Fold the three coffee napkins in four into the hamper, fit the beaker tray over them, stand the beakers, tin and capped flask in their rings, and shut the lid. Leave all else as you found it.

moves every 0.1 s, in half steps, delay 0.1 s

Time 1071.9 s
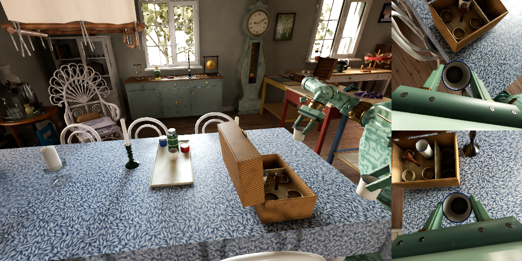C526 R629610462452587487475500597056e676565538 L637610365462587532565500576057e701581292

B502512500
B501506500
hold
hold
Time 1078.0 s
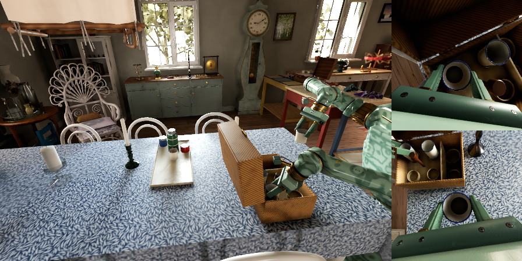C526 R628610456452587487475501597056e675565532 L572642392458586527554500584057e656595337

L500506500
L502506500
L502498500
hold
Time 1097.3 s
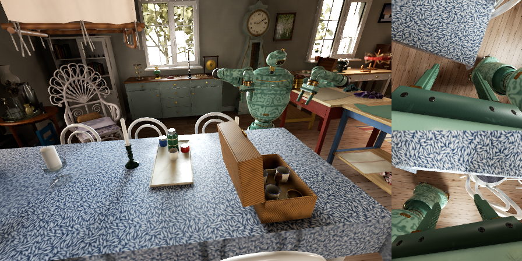C526 R597613604502600494410499456074e541566653 L690609573467594492476500597076e771579607

B504464542
B503470534
B502476527
B501483520
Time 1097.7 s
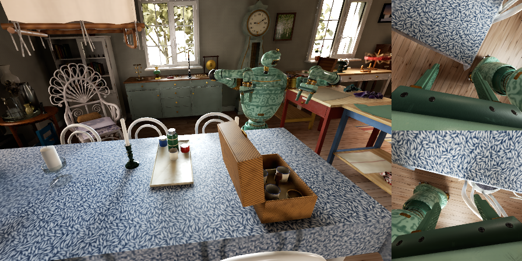C526 R595614598503600494415499447074e536566643 L691610578468594489465500594076e769579618

B501490512
B500496505
B500496501
B501491501
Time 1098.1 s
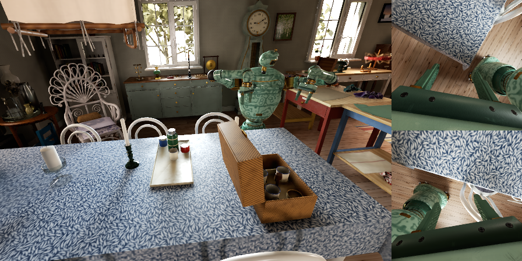C526 R595614596503600494418499443074e534566639 L691610580469594487462500592076e768579623

B501485502
B501479503
B502474504
B502468505
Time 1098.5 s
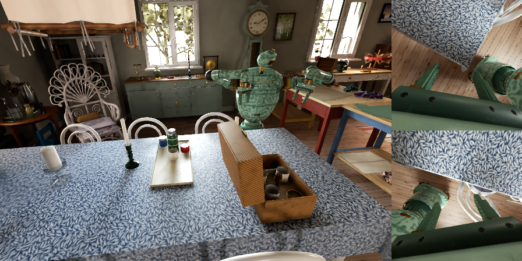C526 R589613596503600494418499443074e525566638 L685610580469594487461500592076e759579624

B503462506
B503457507
B503452507
B504447508
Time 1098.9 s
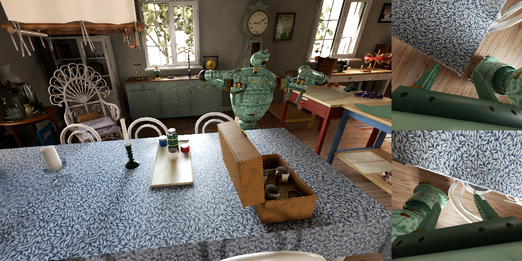C526 R576614595503600494419499441074e513566636 L672610581469594487459500591076e748579626

B504443509
B504439509
B505436509
B505433510
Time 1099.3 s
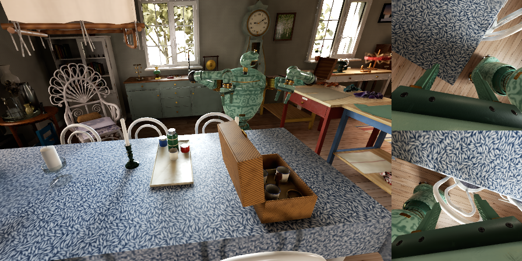C526 R555614593503600494421499439074e491566633 L651610582469594486457500590076e725579629

B505430511
B506428511
B506427511
B505427511
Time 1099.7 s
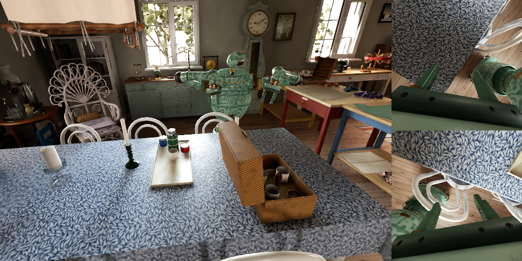C526 R528613591504600494423499437074e463566628 L625609582470594485454500589076e698579631

B505426511
B506426512
B506427512
B505428511
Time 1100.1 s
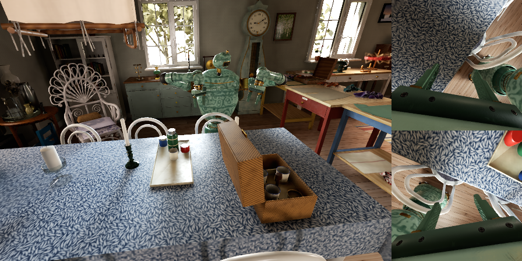C526 R497614586504600494425499434074e427566621 L594609581471594484451500587076e662579634

B505430510
B505432510
B505435510
B505438510
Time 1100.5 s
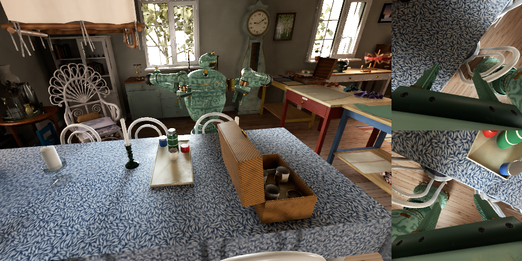C526 R474613582504600494427499432074e407566616 L571609580471594483449500586076e641579634

B504441509
B504445508
B504449508
B503454507
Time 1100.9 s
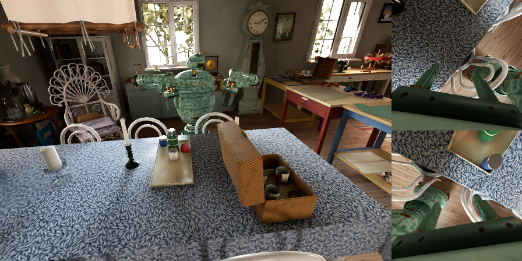C526 R452614578504600495429499430074e384566609 L549609578472594482446500584076e617579634

B503459506
B503465505
B502471505
B501476504
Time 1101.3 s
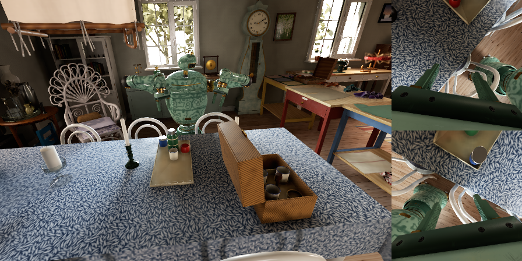C526 R436614574504600495430499428074e368566604 L534609577472594481445500583076e601579634

B501482503
B501488502
B500494501
hold
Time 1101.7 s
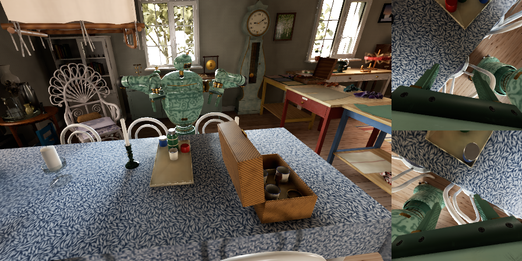C526 R429614572504600495431499428074e361566602 L527609576472594481444500583076e593579633

hold
hold
hold
R505516472502500502500
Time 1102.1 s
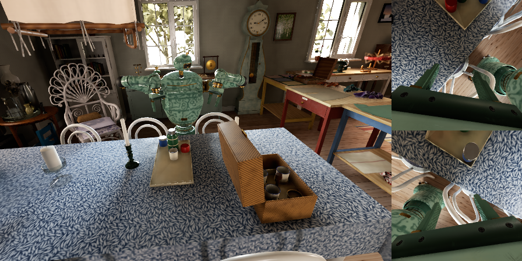C526 R429614572504600495431499428074e360566602 L527610576472594481444500583076e593579634

R511534443502502502500
R515542429504502502500
R513542429504502502500
R513540431502502502500
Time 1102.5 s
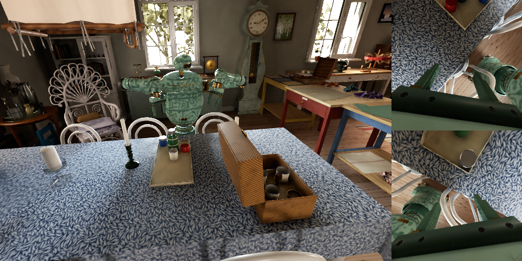C526 R431619562503600497430500428074e365570597 L527610576472594481444500583076e593579634

R513542431500502502500
R515552437500500502500
R515564443500500502500
R514570447500500502500
